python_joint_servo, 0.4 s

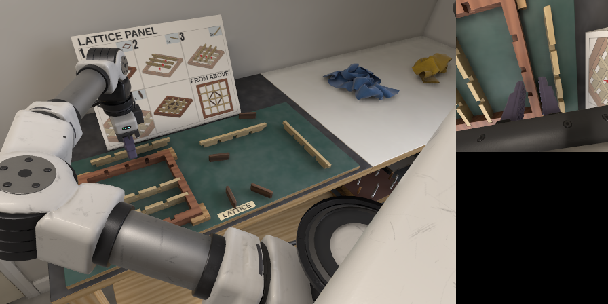R joints -42 108 95 90 71 85 -118, 787 -39 67, -1 0 -100, 95 -32 -1, 22. Torso joints 582. Camera 233 204 567, 51 -55 -67, -72 -69 2
arm.servo_j([-0.728, 1.887, 1.661, 1.579, 1.246, 1.485, -2.065])
arm.gripper.move(0.022)
torso.move(0.582)

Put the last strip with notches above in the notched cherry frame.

arm.servo_j([-0.611, 1.860, 1.694, 1.421, 1.263, 1.493, -2.032])
